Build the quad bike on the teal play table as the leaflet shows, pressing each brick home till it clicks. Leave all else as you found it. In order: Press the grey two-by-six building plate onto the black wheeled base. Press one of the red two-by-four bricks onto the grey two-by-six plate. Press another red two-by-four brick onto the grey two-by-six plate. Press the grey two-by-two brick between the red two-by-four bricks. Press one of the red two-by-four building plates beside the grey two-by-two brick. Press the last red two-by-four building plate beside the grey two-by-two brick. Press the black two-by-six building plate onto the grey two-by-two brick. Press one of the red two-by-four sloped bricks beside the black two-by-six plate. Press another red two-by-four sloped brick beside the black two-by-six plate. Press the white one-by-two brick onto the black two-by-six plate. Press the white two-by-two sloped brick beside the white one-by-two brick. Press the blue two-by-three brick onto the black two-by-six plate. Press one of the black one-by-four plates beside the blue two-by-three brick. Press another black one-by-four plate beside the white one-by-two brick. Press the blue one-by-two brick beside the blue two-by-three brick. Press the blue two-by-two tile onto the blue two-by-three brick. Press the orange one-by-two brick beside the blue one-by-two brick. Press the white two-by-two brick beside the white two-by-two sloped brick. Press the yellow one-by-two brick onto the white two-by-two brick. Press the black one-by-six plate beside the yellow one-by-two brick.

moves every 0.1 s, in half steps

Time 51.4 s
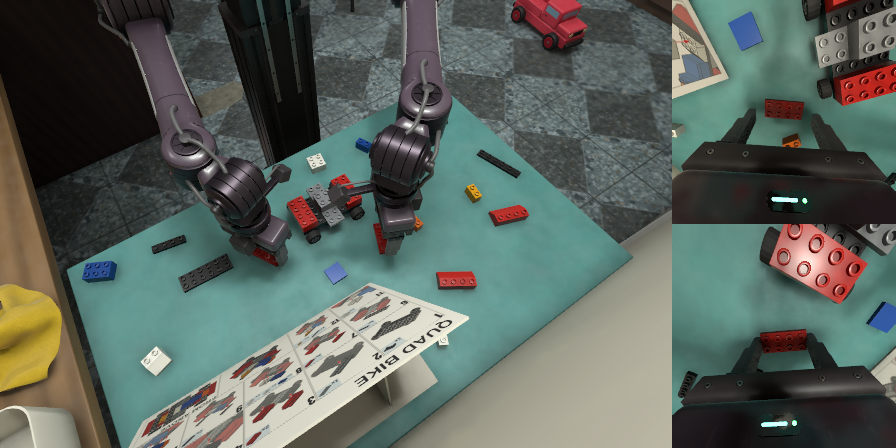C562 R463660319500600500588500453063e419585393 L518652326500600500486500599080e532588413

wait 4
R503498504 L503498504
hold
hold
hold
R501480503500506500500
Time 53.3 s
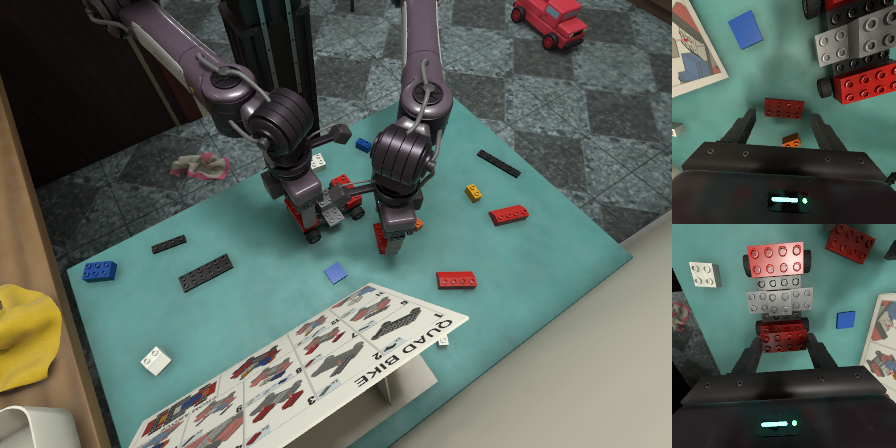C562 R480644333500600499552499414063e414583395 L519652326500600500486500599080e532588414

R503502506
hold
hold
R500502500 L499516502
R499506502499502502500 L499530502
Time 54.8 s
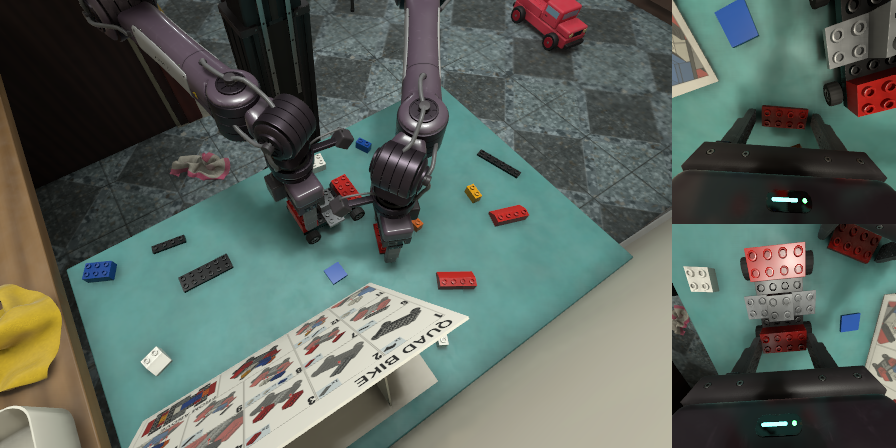C562 R480647334500600499550499414063e413584394 L519660326500600500486500599080e534587412

hold
L500498504
R501498503
hold
hold
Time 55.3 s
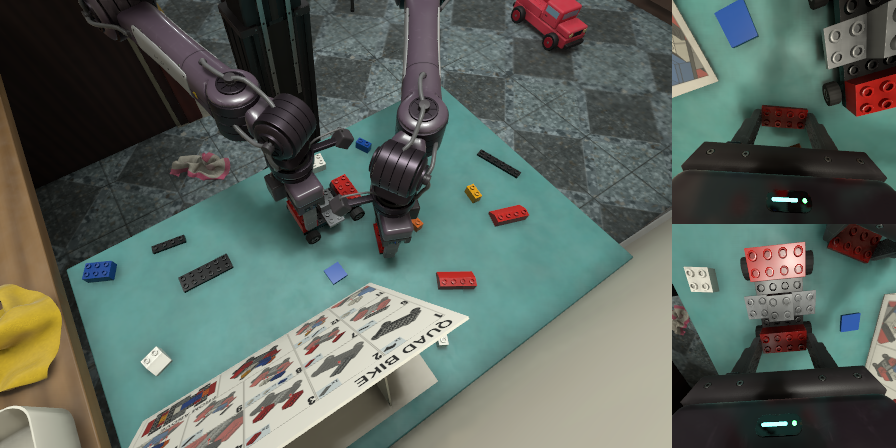C562 R480647334500600499550499414063e413583393 L519660326500600500486500599063e534587412

hold
R501498503500500500510
R501498503500500500508
hold
hold
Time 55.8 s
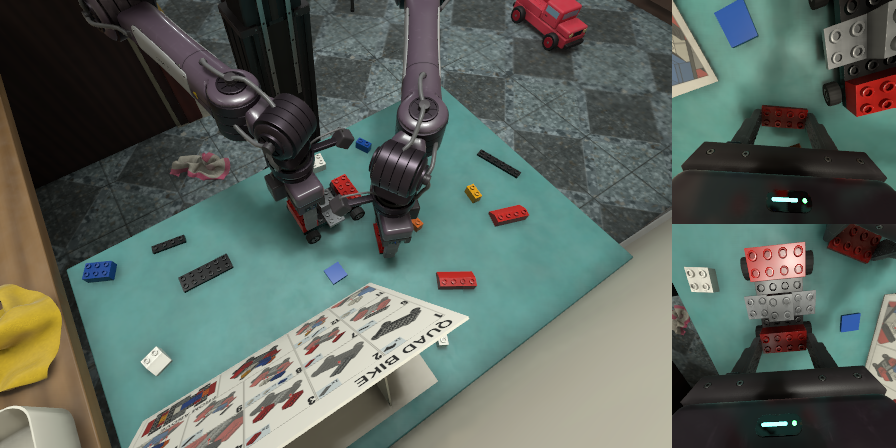C562 R480647334500600499550499414068e413583393 L519660326500600500486500599063e534587412

hold
hold
R494492499 L499486502
R483480493 L499460502
R460478481 L493430508
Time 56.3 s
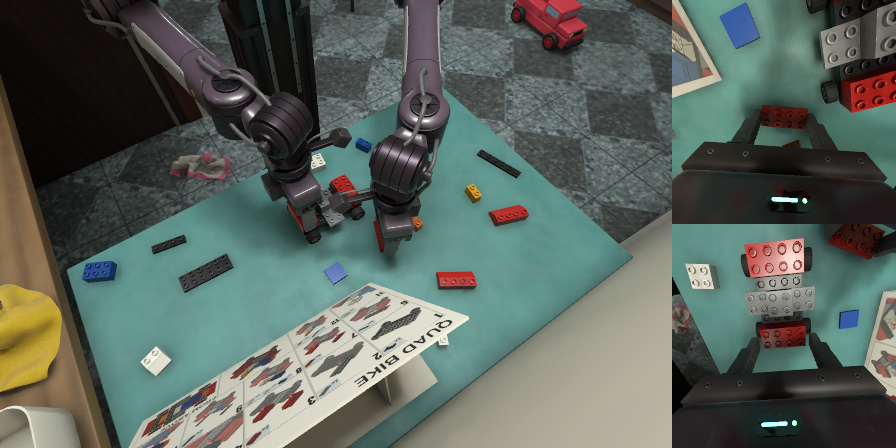C562 R479645333500600499550499414071e414583395 L519656326500600500486500599063e533588413

R432486466498500504500 L486406517
R412494453496500507477 L470408538500488500500
R398500445492500514500 L447432565501468498500
R393504442491500518500 L435472579503458499500
R394506440490500519500 L436508577502458501500
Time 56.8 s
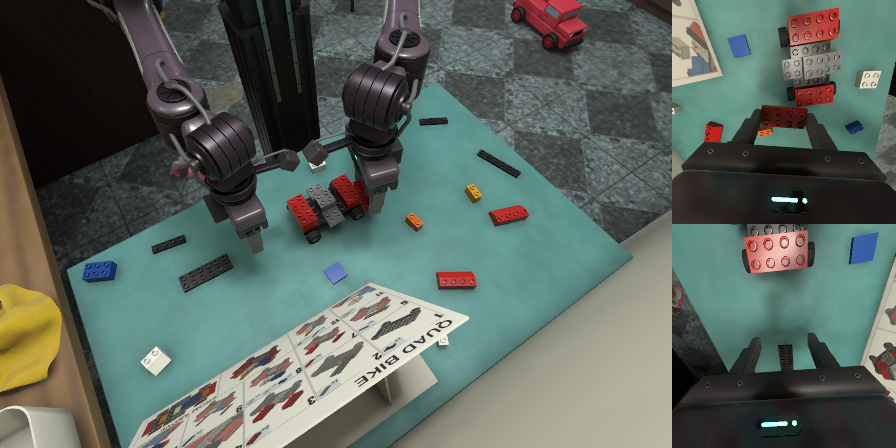C562 R454644320491599495551500414059e414582400 L508637338500600499467501594063e527590425

R406512447488502518500 L453532559500466500500
R420520455490502515500 L476540532500478500500
R442528469493500512500 L492532514502488501500
R470530484495500509500
R487522495
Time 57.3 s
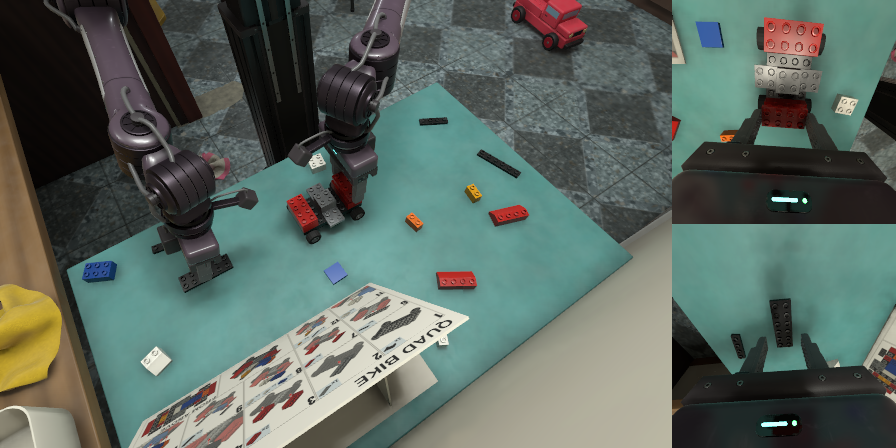C562 R436650309478597488550500413048e403580391 L501645346500600501450500587063e530590431

R496510503
hold
hold
hold
R502514501499500502500 L499504502498500499500
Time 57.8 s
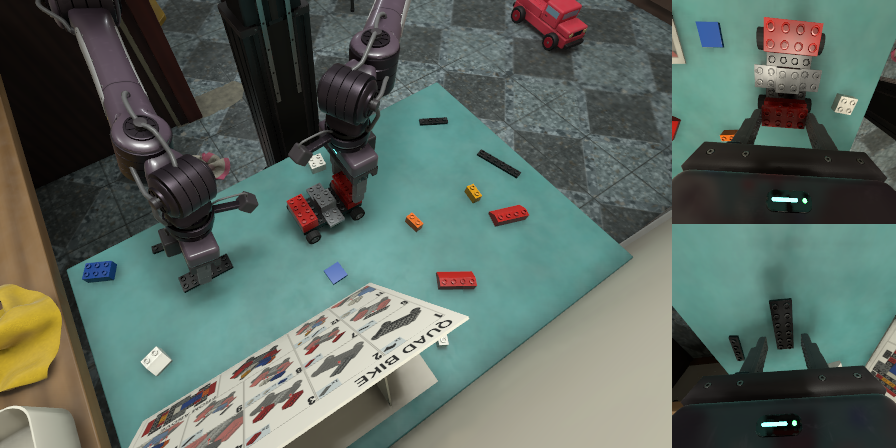C562 R435652309478597488550500413048e402579390 L501645346500600500450500587063e530590431

R503530504 L496508503
R501532503e491498486 L496508503
R501526503 L499508502
R501514503 L501516503
R501504503 L503528504
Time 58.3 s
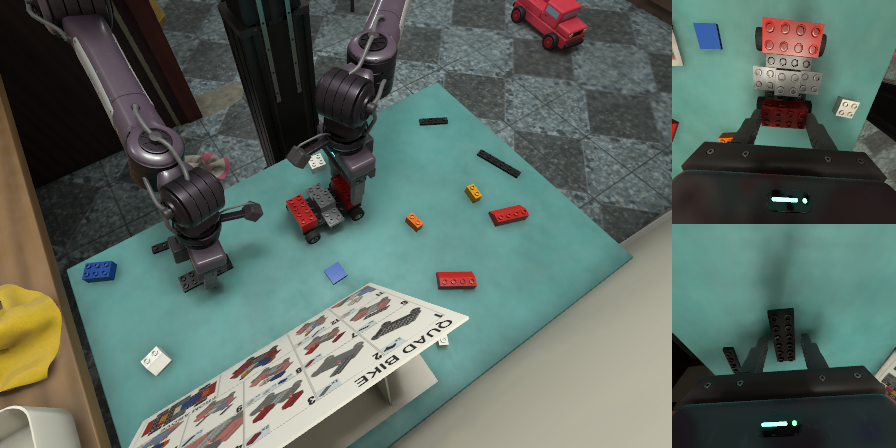C562 R435659309477597487550500413048e400579387 L500646346500600499450501587063e531590431

L504530505
L504520505
L504510505
L504500505
R502498501500500500472 L504498505
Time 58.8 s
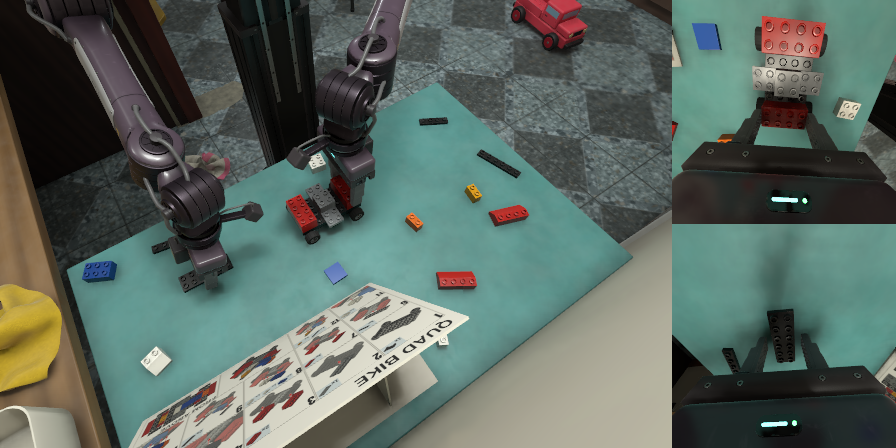C562 R436659309477597487550500413048e400579387 L501647346500600499450501587063e531590431

hold
hold
hold
hold
hold
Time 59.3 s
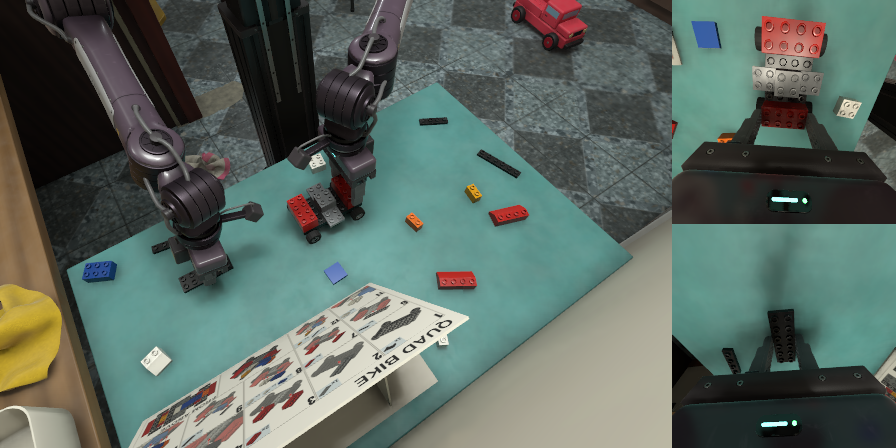C562 R436659309477597487550500413031e400579387 L501647346501600500450501587063e531590431

hold
hold
hold
hold
L501498503500500500510
